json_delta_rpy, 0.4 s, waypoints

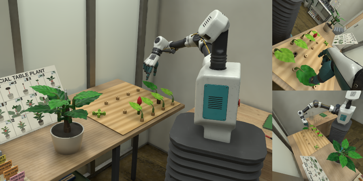R 431 -511 158, 6 0 -100, 22 97 1, 56, tips 15 -2 125, 15 95 126, 6 43 74, -10 40 66, -22 39 60. Base. Camera -2 1205 823, 27 -88 -40, -95 -32 6

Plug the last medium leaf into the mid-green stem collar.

{"arm": {"position": {"x": 4.9, "y": -25.5, "z": -47.8}, "rotation": {"roll": -0.2, "pitch": 1.6, "yaw": -9.5}, "thumb": {"thumb_x": 0.1, "thumb_y": 0.3, "thumb_z": 0.0}, "middle": {"middle_x": 0.0, "middle_y": 0.0, "middle_z": -0.6}, "ring": {"ring_x": -0.1, "ring_y": 0.0, "ring_z": 0.1}, "little": {"little_x": 0.7, "little_y": -0.1, "little_z": -0.7}}}
